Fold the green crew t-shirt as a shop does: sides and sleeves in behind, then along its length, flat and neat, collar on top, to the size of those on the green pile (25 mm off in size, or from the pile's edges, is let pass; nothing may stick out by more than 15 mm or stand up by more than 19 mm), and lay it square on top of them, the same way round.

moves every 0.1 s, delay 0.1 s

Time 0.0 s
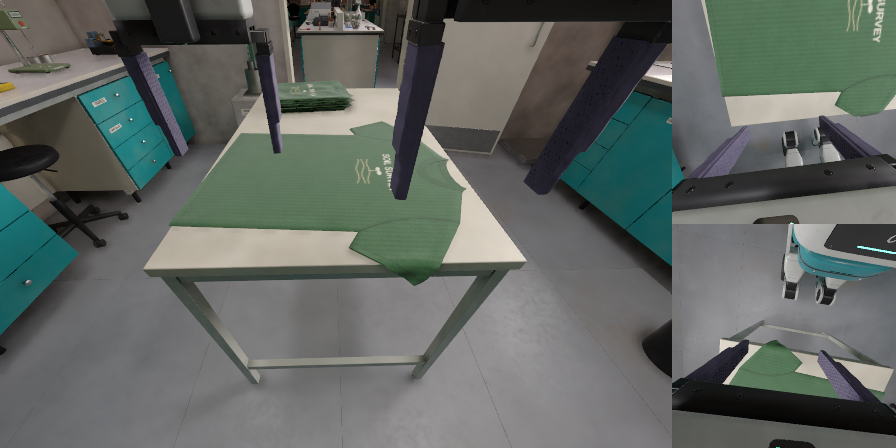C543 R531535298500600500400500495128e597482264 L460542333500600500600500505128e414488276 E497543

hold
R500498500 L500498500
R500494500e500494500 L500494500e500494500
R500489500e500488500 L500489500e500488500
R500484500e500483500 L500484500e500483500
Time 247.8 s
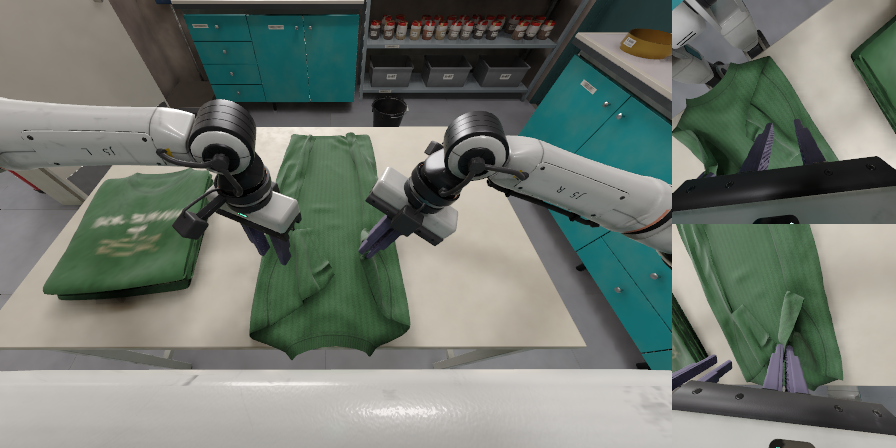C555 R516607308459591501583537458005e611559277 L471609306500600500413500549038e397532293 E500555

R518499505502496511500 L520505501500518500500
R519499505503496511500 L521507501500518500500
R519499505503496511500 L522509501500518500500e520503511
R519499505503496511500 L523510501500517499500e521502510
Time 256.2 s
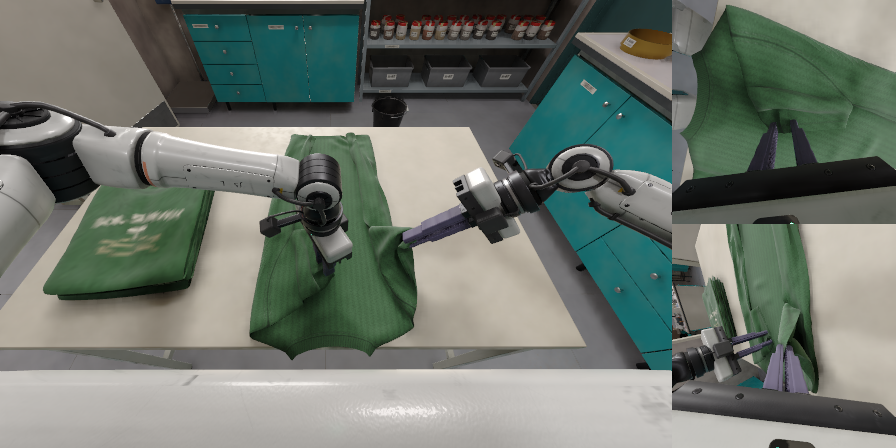C555 R535606313429571501568568473005e628556252 L493628310500600500451500587018e421542302 E500555

hold
L500500500500500500493
L500500500500500500493
L500500500500500500493
hold
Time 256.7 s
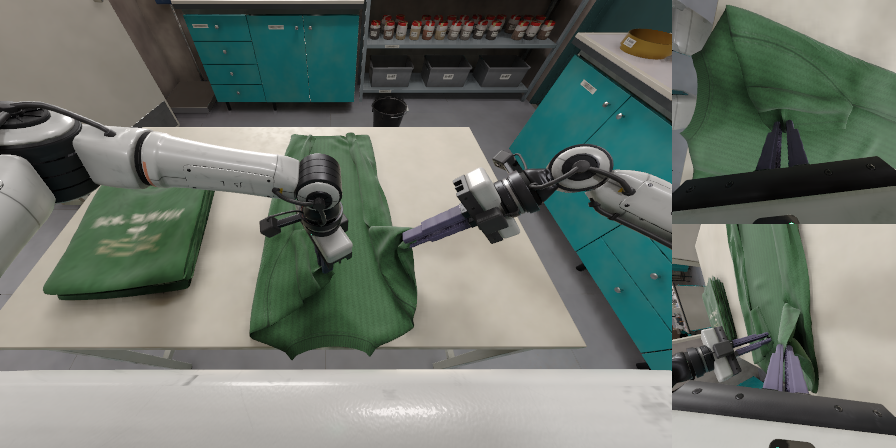C555 R535606313429571501568568473005e628556252 L493628310500600500451500587005e421542302 E500555

L500500500500500500495
hold
hold
hold
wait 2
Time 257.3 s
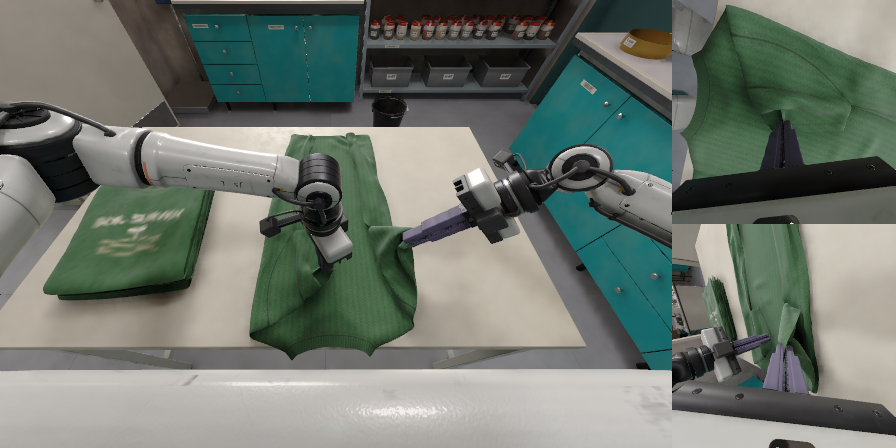C555 R535606313429571501568568473005e628556252 L493628310500600500451500587003e421542302 E500555

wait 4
L501497500500500499500
L501492500
L502487500500500499500
L503484500499500498500
L505482500
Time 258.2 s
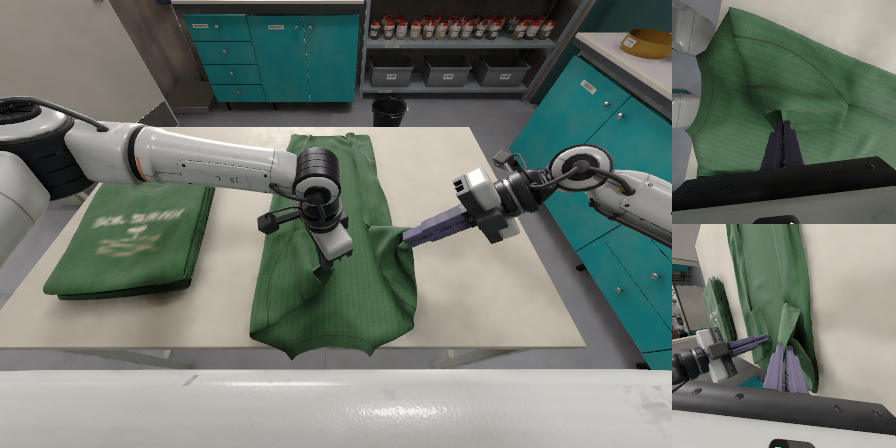C555 R535606313429570501568568473005e628556252 L494625310501600500451500587003e420541302 E500555

L507482500500501498500
L509486500500501497500
L510490500499500497500
L513494501499500496500
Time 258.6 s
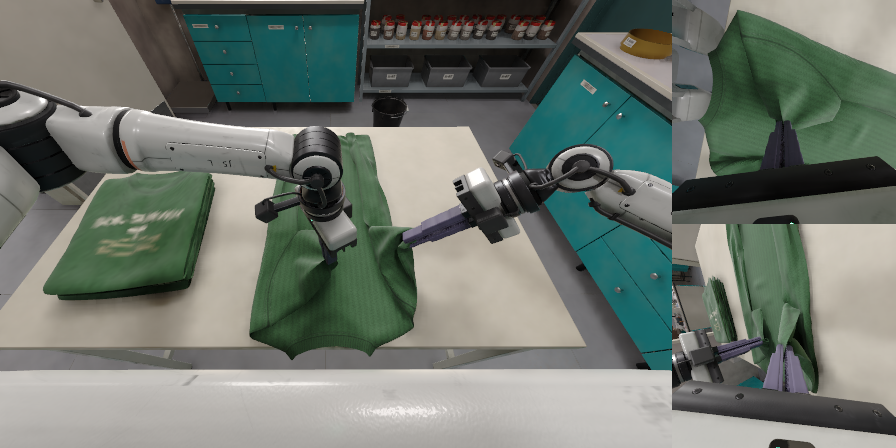C555 R535606313429570501568568473005e628556252 L497617310505600500452503588003e420538302 E500555

L516497501500500495500
L518498501500500495500
L518499501500500495500
L516502500500500495500
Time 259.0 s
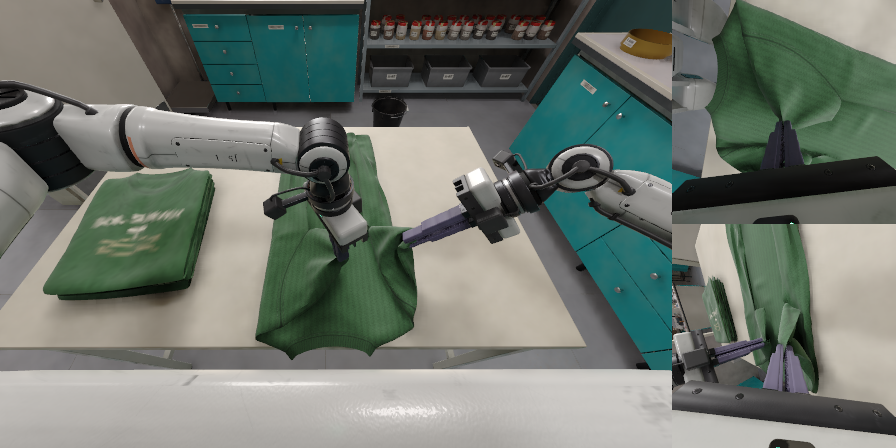C555 R535606313429571501568568473005e628556252 L503616310511599499452506588003e422539303 E500555

L514504500501500496500
L513509501501500496500
L511513501500500497500
L509515500500500497500
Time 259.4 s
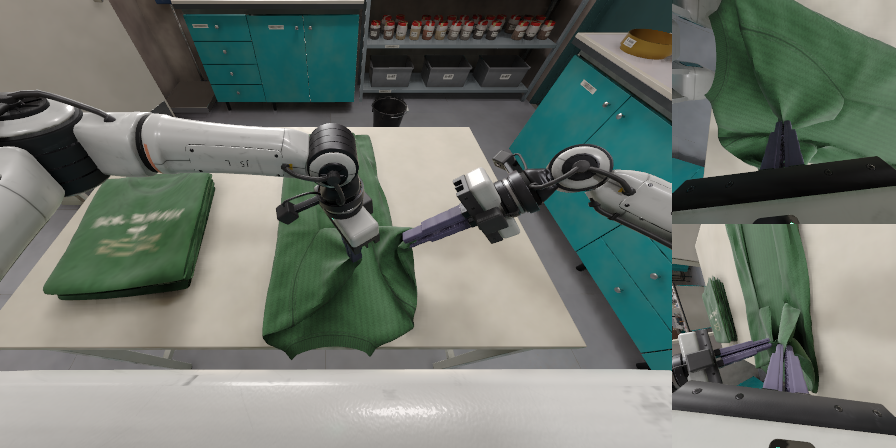C555 R535606313429571501568568473005e628556252 L510619310518598500453509588003e424543303 E500555

L507514500500500497500
L505511500
L503507500500500499500
hold
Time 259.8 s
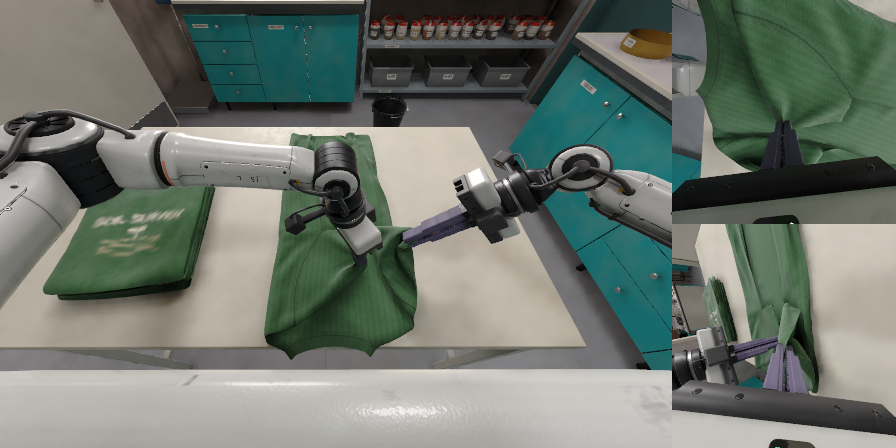C555 R535606313429571501568568473005e628556252 L513624310521598499453510588003e425546302 E500555

hold
L500500500
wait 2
L501503500
L502506500500499501511
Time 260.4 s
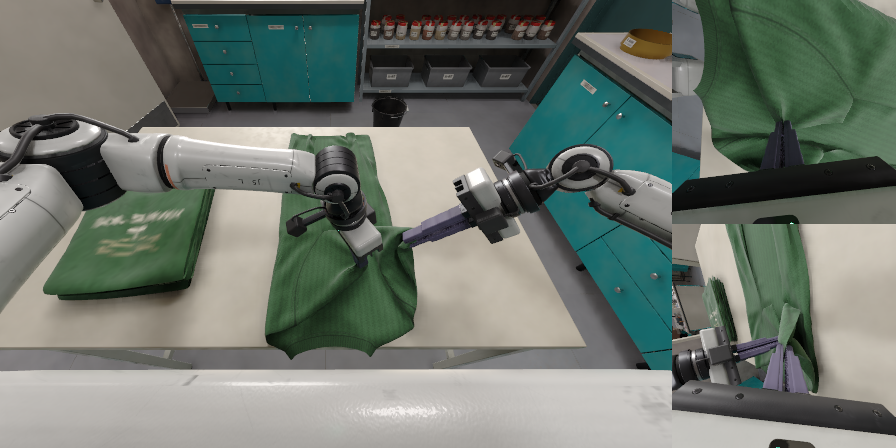C555 R535606313429571501568568473005e628556252 L513625310521598500453511588003e426546302 E500555

L501505500
L500502500500500500527
hold
hold
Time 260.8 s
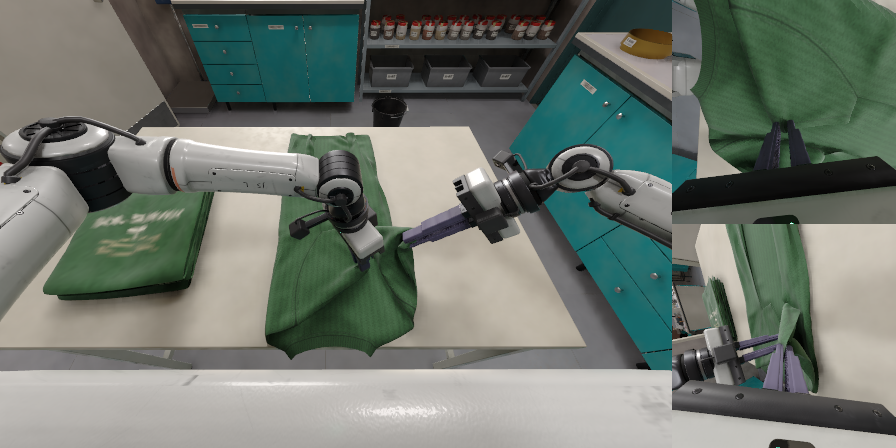C555 R535606313429571501568568473005e628556252 L514626310520598500452510587030e426547302 E500555

hold
L500500500500500500508
L500498500
L500497500
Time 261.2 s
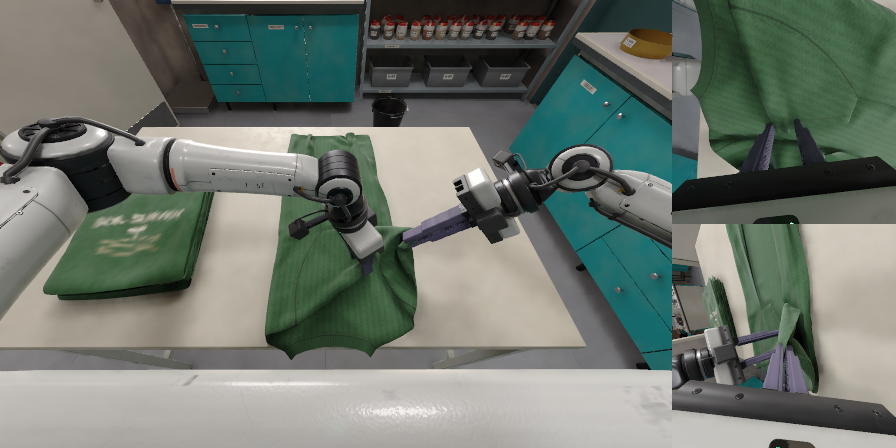C555 R535606313429571501568568473005e628556252 L514626310521598500452510587038e426547302 E500555

L500495500
L500493500500499500500
L499490501
L499487501499498501500
